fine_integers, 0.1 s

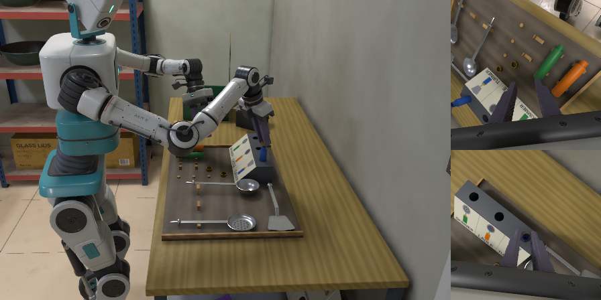R 628 -131 156, 32 13 -94, 39 -92 0, 21. L 441 38 112, 10 -43 -90, -57 71 -41, 39. Base. Camera 219 -1427 794, 18 87 -45, 98 -19 2
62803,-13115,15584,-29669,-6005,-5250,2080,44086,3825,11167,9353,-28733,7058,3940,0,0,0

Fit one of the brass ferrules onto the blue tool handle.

62830,-13130,15588,-29681,-5987,-5260,0,42050,5371,11005,7647,-30149,6010,3940,-16,0,-3
